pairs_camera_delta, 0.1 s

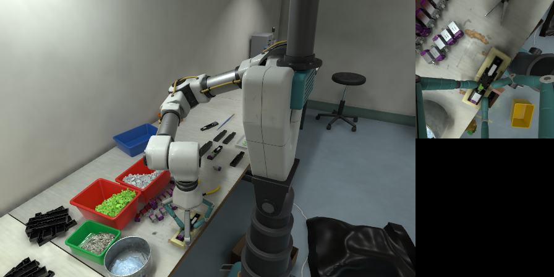R -57 297 807, -1 86 52, 88 25 -40, 33, tips 0 -23 167, 19 12 167, -20 12 167. Base. Camera 657, -2 -87 -50

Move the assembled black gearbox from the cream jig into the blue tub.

position x=+0 y=+0 z=+1 rotation rx=+0.0 ry=+0.0 rz=-0.1 grip=-5 thumb thumb_x=+0 thumb_y=+3 thumb_z=-1 index index_x=-3 index_y=-2 index_z=-1 middle middle_x=+3 middle_y=-2 middle_z=-1
